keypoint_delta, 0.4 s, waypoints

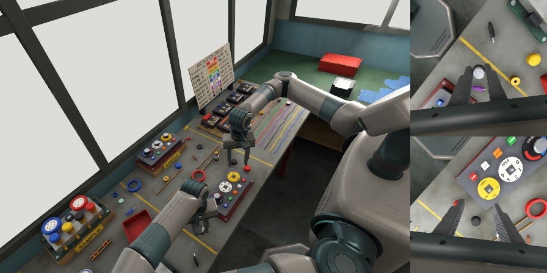R 89 803 667, 0 100 0, -100 0 -4, 62. L -76 832 374, 0 100 1, -97 0 -24, 27. Camera 907, -5 69 73, 100 7 0

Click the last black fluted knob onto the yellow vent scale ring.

R597490642501500484502501512 L561460621527499504474499492
